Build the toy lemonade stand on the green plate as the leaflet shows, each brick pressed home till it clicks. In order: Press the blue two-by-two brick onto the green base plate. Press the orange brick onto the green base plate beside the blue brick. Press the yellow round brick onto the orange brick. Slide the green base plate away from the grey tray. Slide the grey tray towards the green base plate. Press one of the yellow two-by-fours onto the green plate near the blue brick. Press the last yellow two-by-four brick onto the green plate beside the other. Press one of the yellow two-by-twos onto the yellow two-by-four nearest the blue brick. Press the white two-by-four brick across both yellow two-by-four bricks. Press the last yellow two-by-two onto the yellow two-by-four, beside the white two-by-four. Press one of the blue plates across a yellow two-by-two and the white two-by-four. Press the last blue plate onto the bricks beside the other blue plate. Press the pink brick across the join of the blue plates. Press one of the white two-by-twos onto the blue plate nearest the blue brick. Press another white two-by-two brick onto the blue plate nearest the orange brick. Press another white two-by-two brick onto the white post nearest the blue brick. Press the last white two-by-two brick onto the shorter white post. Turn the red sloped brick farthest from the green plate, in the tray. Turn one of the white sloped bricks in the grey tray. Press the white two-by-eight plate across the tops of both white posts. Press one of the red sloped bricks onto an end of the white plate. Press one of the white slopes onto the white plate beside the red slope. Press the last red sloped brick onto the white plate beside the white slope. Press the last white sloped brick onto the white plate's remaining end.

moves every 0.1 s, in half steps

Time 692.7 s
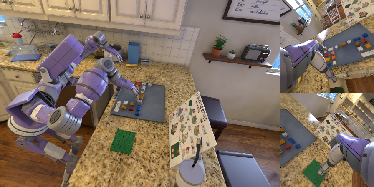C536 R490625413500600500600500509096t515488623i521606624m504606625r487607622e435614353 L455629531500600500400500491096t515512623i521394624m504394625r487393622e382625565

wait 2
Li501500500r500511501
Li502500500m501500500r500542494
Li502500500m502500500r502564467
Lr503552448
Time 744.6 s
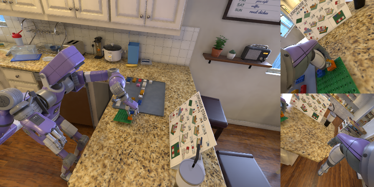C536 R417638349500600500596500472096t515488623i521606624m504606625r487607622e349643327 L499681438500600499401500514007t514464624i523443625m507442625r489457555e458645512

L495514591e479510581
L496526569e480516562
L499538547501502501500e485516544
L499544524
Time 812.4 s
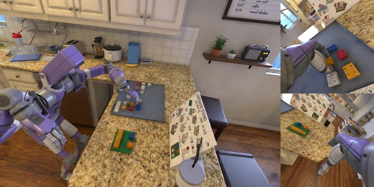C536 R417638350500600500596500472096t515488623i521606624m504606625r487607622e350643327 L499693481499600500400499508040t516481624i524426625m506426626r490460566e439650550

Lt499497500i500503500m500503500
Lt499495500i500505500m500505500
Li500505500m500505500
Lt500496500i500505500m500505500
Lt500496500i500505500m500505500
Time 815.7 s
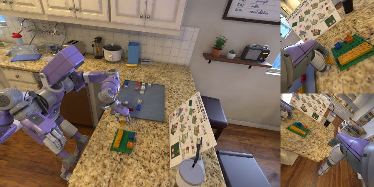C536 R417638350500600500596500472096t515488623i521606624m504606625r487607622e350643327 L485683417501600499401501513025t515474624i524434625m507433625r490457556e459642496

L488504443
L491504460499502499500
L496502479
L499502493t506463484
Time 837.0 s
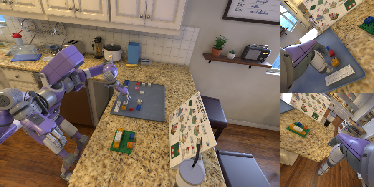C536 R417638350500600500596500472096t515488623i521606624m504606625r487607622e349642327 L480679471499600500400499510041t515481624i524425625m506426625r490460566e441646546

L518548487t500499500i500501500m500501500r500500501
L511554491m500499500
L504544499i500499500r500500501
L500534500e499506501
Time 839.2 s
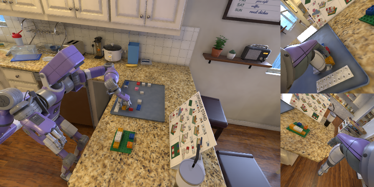C536 R417638350500600500596500472096t515488623i521606624m504606625r487607622e349642327 L483693469500600501400500509025t515474623i524433625m506433624r490460561e443650545

hold
Lr500499497
L500498500
L500484500
L500466497r500499498
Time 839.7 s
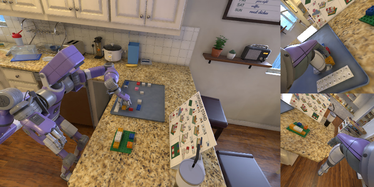C536 R417638350500600500596500472096t515488623i521606624m504606625r487607622e349642327 L483691469500600501400500509025t515474624i524433625m506433624r490459557e443649545

L499452482
L498446462
L498456431500502500500
L497474407e548476418
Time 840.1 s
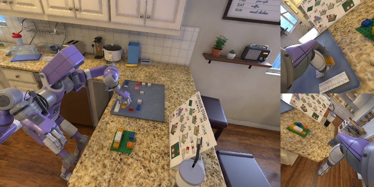C536 R417638350500600500596500472096t515488623i521606624m504606625r487607622e349642327 L483681461500600501400500510025t515474624i524433625m506433624r490458556e448645537

L497486395e543478405
L495490391499502499500e538482399
L495492391
L495492394499502499500
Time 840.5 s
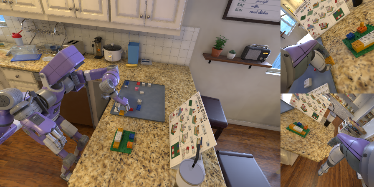C536 R417638350500600500596500472096t515488623i521606624m504606625r487607622e349642327 L482679437500600501401500511025t515474624i524433625m506433624r490458556e456641515

L494496393
L494498393499502499500e507494397
L495500391e498490397
L495500391497502497500e491490398
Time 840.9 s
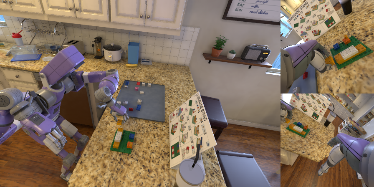C536 R417638350500600500596500472096t515488623i521606624m504606625r487607622e349642327 L481678413500600500401500512025t515474624i524433625m506433624r490458556e458639492

L495500394
L495500400
L495502411499502499500
L495502428
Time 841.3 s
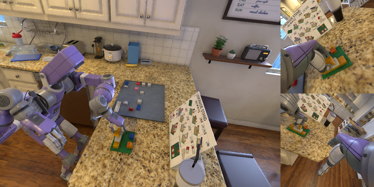C536 R417638349500600500596500472096t515488623i521606624m504606625r487607622e349642327 L480678392501600500401501513025t515474624i524433625m506433624r490458556e453639470

L498506445
L500510460499502499500
L500510480
hold
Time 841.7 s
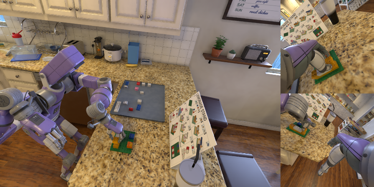C536 R417638349500600500596500472096t515488623i521606624m504606625r487607622e349642327 L479680383501600500401501514025t515474624i524433625m506433624r490458556e450640462

hold
L501498501499500499500
hold
L500500500
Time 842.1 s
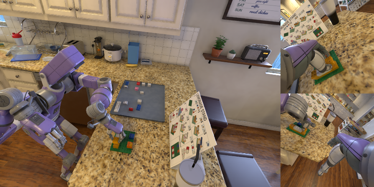C536 R417638350500600500596500472096t515488623i521606624m504606625r487607622e349642327 L479680383502600499401502514025t515474624i524433625m506433624r490458556e450640462

L501506501499500501500
L503514503
L503524503e504506510
L501530501
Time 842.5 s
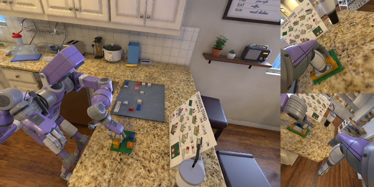C536 R417638350500600500596500472096t515488623i521606624m504606625r487607622e350643327 L480683383501600498401501514025t515474624i524433625m506433624r490458556e451642463

L500524503
L499514501
L501508501
L501506501
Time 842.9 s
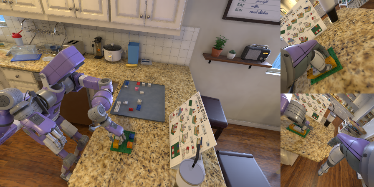C536 R417638350500600500596500473096t515488623i521606624m504606625r487607622e350643327 L480686383501600498401501514025t515474624i524433625m506433624r490458556e451643463

hold
hold
L499502501500498500500
hold
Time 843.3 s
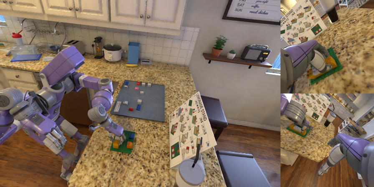C536 R417638350500600500596500472096t515488623i521606624m504606625r487607622e350643327 L480687384501600498401501513025t515474623i524433625m506433624r490458556e451643464

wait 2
L500502500
L501504501
hold
L500504500
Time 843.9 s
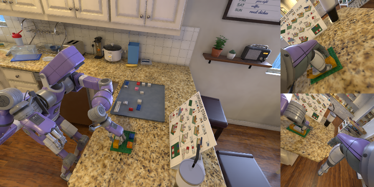C536 R417638350500600500596500472096t515488623i521606624m504606625r487607622e350643327 L480687384501600498401501513025t515474623i524433625m506433624r490458556e451644464

L500508500
L500512500
L500516500
L500520500
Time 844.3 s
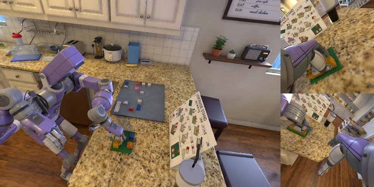C536 R417638350500600500596500472096t515488623i521606624m504606625r487607622e350643327 L480687384501600498401502513025t515473623i524433625m506433624r490458556e451644464

L500522500
L499524501
hold
hold
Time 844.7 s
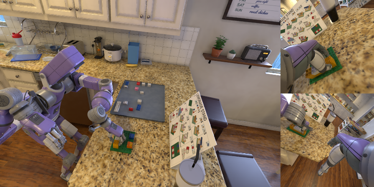C536 R417638350500600500596500472096t515488623i521606624m504606625r487607622e350643327 L480688384502600497401502513025t515473623i524433625m506433624r490458556e452645464

L500514500t502481494i499510497m500509497
L500506500t500499500i500501500m500501500
L500504500t500501500i500499500m500499500
L500502500t500501500i500498500m500499500
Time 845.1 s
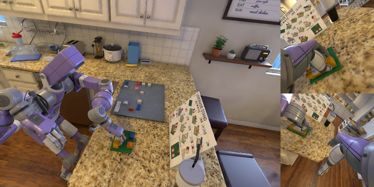C536 R417638350500600500596500472096t515488623i521606624m504606625r487607622e350643327 L480688384501600498401501513028t515475624i524432625m506432625r490458556e451644464

L499498501t500501500i500498500m500498500
L499494501t500502500i500497500m500498500
L500482500t500506500i500495500m500494500r500501504
L500470500i500496500r500502506
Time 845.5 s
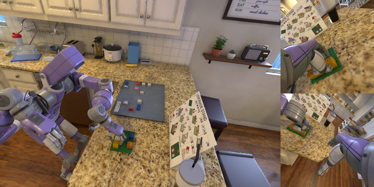C536 R417638350500600500596500472096t515488623i521606624m504606625r487607622e350643327 L480685384501600498401501513037t515479624i524427625m506427625r490459558e451644464

L500462508t500503500m500497500r500502506
L502458521r500501506
L500466545t500500501e514478545
L499476572r500500503e523482571
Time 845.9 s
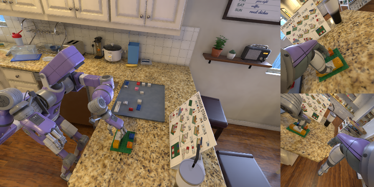C536 R417638349500600500596500473096t515488623i521606624m504606625r487607622e350643327 L480677391501600498401502513040t515481624i524426625m506425625r490460565e453639469

L500490593e526490590
L499500603
L498502607
L499502609
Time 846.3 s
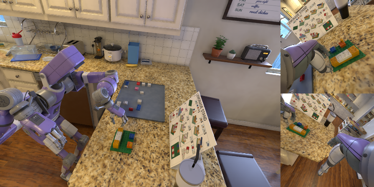C536 R417638350500600500596500473096t515488623i521606624m504606625r487607622e349643327 L479676413502600498401502513040t515481625i524426625m506425625r490460565e458639490

L500504607
L500504605503500503500e493504600
L499502603e486504602
L498502605m500500501e478506605
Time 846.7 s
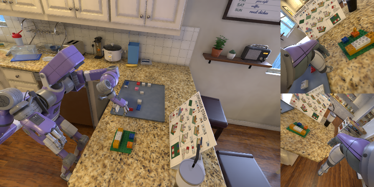C536 R417638350500600500596500472096t515488623i521606624m504606625r487607622e349642327 L479677436501600498401501513040t515481625i524426625m506425625r490460565e457641513

L499504606e471510603
L500502605e462510601
L500502605
L499502606
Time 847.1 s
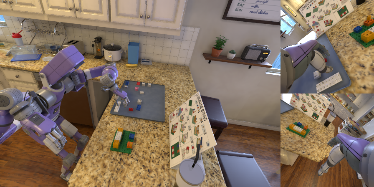C536 R417638350500600500596500472096t515488623i521606624m504606625r487607622e349642327 L479678460501600499401501513040t515481625i524426625m506425626r490460565e449643535

L499502606501500501500
L498502605
L499502606
L500502602501500501500
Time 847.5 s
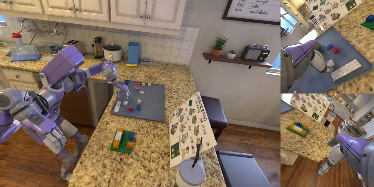C536 R417638350500600500596500473096t515488623i521606624m504606625r487607622e349642327 L479678483501600499401501513040t515481625i524426625m506425626r490460565e433647555

L499502606
L499502606
L499502603
L500502605
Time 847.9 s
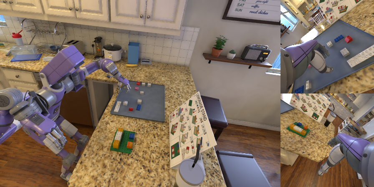C536 R417638350500600500596500473096t515488623i521606624m504606625r487607622e349642327 L479678506500600499401500513040t515481625i524426625m506425626r490460565e414649568

L500502605
L499502603e428508524
L498500607501500501500e434512519
L499502606e439510513
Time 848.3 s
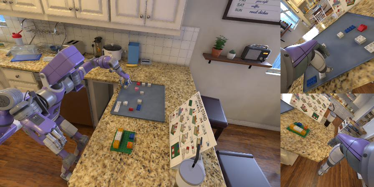C536 R417638350500600500596500473096t515488623i521606624m504606625r487607622e349643327 L479679526500600500401500513040t515481625i524426625m506425626r490460565e397651574

L499502603e449508509
L499502603e458508506
L500502599e466504503
L500502596e475506503
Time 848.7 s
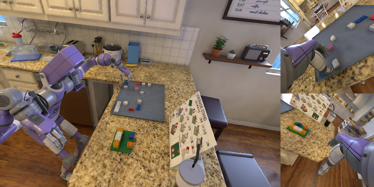C536 R417638350500600500596500472096t515488623i521606624m504606625r487607622e349642327 L479679552499600500401499513040t515481625i524426625m506425626r490460565e388653575

L499502583
L499502569
L499500555
L500500542
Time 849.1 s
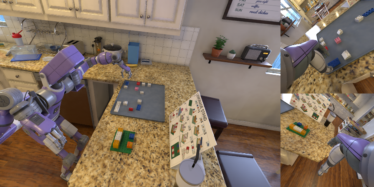C536 R417638350500600500596500472096t515488623i521606624m504606625r487607622e349642327 L478679566499600500401499514040t515481625i524426625m506425626r490460565e385653575

L500500520
L500500506
hold
hold
L507512496t500497500i500502500m500504500
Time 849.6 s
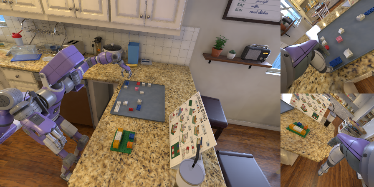C536 R417638350500600500596500472096t515488623i521606624m504606625r487607622e349642327 L479680567499600500401499513040t515481625i524426625m506425626r490460565e385653575

L513524490t500491500i500508500m500509500
L515536487501500499500t500488500i500512500m500513500
L514542489t500489500i500511500m500506500
L508540494t500495500i500505500m500506499
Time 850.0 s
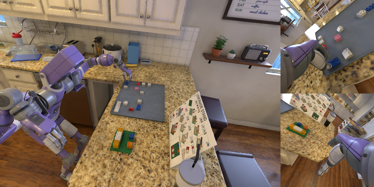C536 R417638350500600500596500472096t515488623i521606624m504606625r487607622e349642327 L482688565500600501401500513017t515469625i524438625m506436626r490460566e386653575

L503536497500498500500t500496500i500503500
L500528500t501493498i499504499m500506498
L500520500t500498500i500501500m500501500
L500510500
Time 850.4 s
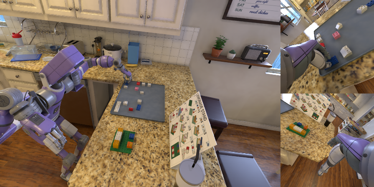C536 R417638350500600500596500472096t515488623i521606624m504606625r487607622e349642327 L482692565500600501401500512009t515465624i524441625m506441624r490460566e385653575

L501506499
L510506496m500498502
L521506490
L531506486m500495503
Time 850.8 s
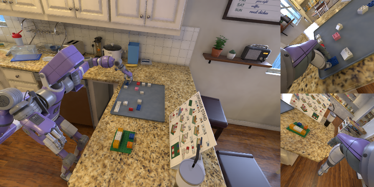C536 R417638350500600500596500472096t515488623i521606624m504606625r487607622e349642327 L485693564500600501401500512010t515467625i524440625m506443623r490460566e387653575

L537506486m500494503
L532506487
L524506490t500500499m501493504
L514506494t500499499m501492504
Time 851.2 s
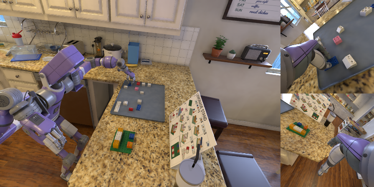C536 R417638350500600500596500472096t515488623i521606624m504606625r487607622e349642327 L491693561500600501401500512011t515468624i524440625m506443624r490460566e394652574

Lm501491504
Lm501490504
Lm501489505
Lt500502500i500497500m501486505
L501504501t500505500i500495500m500482504
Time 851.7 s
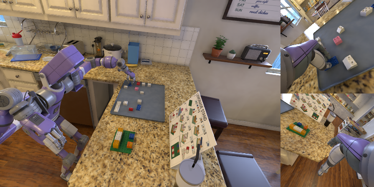C536 R417638349500600500596500472096t515488623i521606624m504606625r487607622e349642327 L491692561500600501401500512012t515467624i524439625m506442624r490460566e394652574

L501502501m500481504
Lm500499499
L500496500m500507498
L500494500m500509497
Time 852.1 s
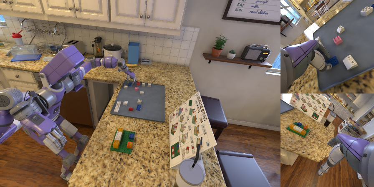C536 R417638350500600500596500472096t515488623i521606624m504606625r487607622e349642327 L491693561500600501401500512025t515472624i524435625m507430627r490460566e395652574

L501492499
L501482499m500502499
L500472500e504506501
L499466499
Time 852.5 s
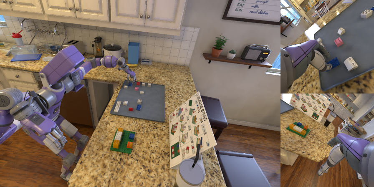C536 R417638350500600500596500472096t515488623i521606624m504606625r487607622e349642327 L492689561500600501401500512023t515472624i524435625m506434625r490460566e395652574

L500466500
L500466500
L500470500
L500480500
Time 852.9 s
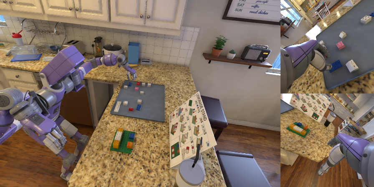C536 R417638350500600500596500472096t515488623i521606624m504606625r487607622e349642327 L491681561500600501401500513022t515472624i524435625m507434625r490460566e397652574

hold
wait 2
Lt500501501i500498501m500501500
Lt500509502i499488502m499507496
Lt500523502i496474502m498518478
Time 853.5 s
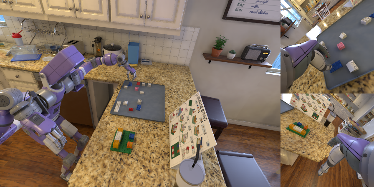C536 R417638350500600500596500472096t515488623i521606624m504606625r487607622e349642327 L491681561500600501401500512026t515474625i524431626m506436624r490460566e397652574

Lt500533499i493467498m499520461
Lt500531497i493472496m502514461
Li495484496m501502474
Lm500500488
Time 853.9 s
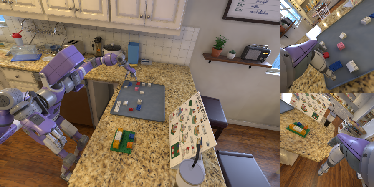C536 R417638350500600500596500472096t515488623i521606624m504606625r487607622e349642327 L491681561500600501401500513069t515510624i516395624m506456580r490460566e397652574

Lm500500494
hold
L494506506t500495501i499506502
L485514513t500490501i499511502
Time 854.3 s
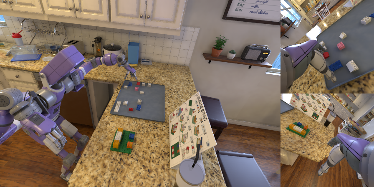C536 R417638350500600500596500472096t515488623i521606624m504606625r487607622e349642327 L491681561500600501401500513070t515511623i515395624m506456575r490460566e396652574

L479522516499502499500t500487501i500511501
L479526516t500489499i500512498
L483520511t500489493i500510492
L493510504t500488486i500513485
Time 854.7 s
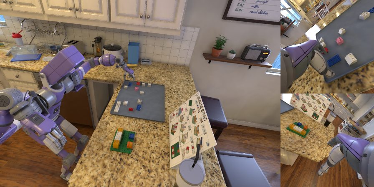C536 R417638350500600500596500472096t515488623i521606624m504606625r487607622e349642327 L487686564501600500401501513046t515495623i515412623m506456575r490460566e391653575

Lt501489484i501511485
Lt501491488i501509490
Li501503496
Li500502499
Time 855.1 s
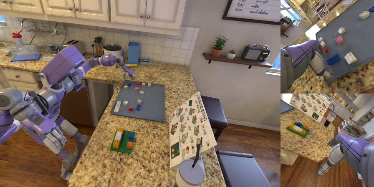C536 R417638350500600500596500472096t515488623i521606624m504606625r487607622e349642327 L487686565500600500401500513028t516483607i516424608m506456575r490460566e390653575

L506508497t500498499i500502499
L517522489499498501500t500496500i501504499m500500498r500499499
L520538486t500499500i500501500m500500499r500500501
L514550489501498501500i500499500m500500501r500500501
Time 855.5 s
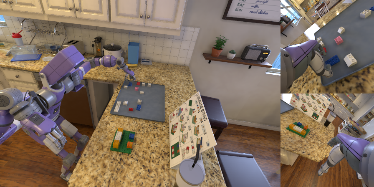C536 R417638350500600500596500472096t515488623i521606624m504606625r487607622e349642327 L489691563500600499401500513022t516479606i517427607m506456573r490460565e393652574

L507550493m500500501
L503540497t500501500i500499500
L500526500
L499512501
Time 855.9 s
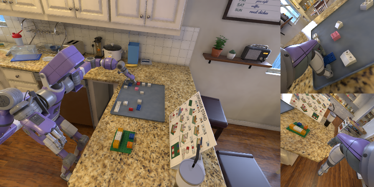C536 R417638350500600500596500472096t515488623i521606624m504606625r487607622e349642327 L490699562499600500401499512024t516480606i517426607m506456574r490460566e393652574

hold
hold
Lt500496500i500504501
hold
Lt501496500
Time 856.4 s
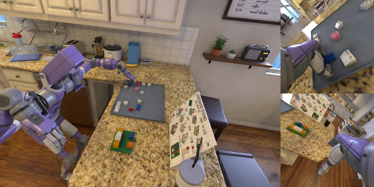C536 R417638350500600500596500472096t515488623i521606624m504606625r487607622e349642327 L490699562500600500401500512020t516478606i517428607m506456574r490460566e393652574

Li501504501
Lt501498500i501504501
Lt500498500i500504501
Lt500501500i500500501
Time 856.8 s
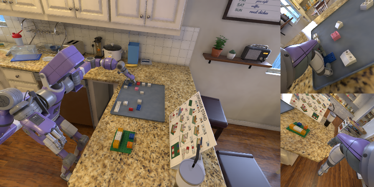C536 R417638349500600500596500472096t515488623i521606624m504606625r487607622e349642327 L490699562500600500401500512017t517476606i517432607m506456574r490460566e393652574

Lt500498499i500502499m500500499r500500499
Lt501494498i501505498m500500497r500500497
Lt501491497i501508497
Lt500493498m500500497r500500497
Lt500491498i501509498m500500497r500500497
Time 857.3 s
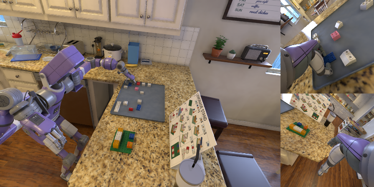C536 R417638349500600500596500472096t515488623i521606624m504606625r487607622e349642327 L490700562500600500401500512015t517475606i517432607m506456571r490460563e393652574

Lm500500497
Lm500500497r500500497
hold
Lm500500497r500499497
